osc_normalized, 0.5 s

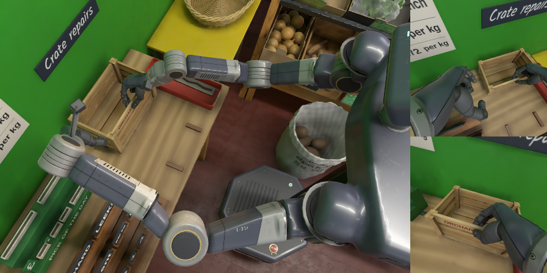R 691 7 978, 8 45 -89, 99 -11 3, 3, tips 15 38 124, 24 55 125, 7 56 125, -10 43 56, -22 42 51. L 687 195 1108, -27 -46 -85, -96 5 28, 31, tips 16 -15 107, 16 -79 107, 6 -43 74, -10 -40 66, -21 -39 60. Camera 327 400 1883, 9 -38 -92, -93 -36 6

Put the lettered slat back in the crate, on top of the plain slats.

[0.000, 0.002, -0.086, 0.000, 0.000, 0.000, 0.78, -0.012, -0.117, 0.034, 0.014, 0.072, 0.018, 0.006, 0.069, 0.021, 0.000, 0.000, 0.000, 0.000, 0.000, 0.000, 0.000, 0.000, 0.000, 0.000, 0.000, 0.000, 0.35, 0.000, 0.000, 0.000, 0.000, 0.000, 0.000, 0.000, 0.000, 0.000, 0.000, 0.000, 0.000, 0.000, 0.000, 0.000]
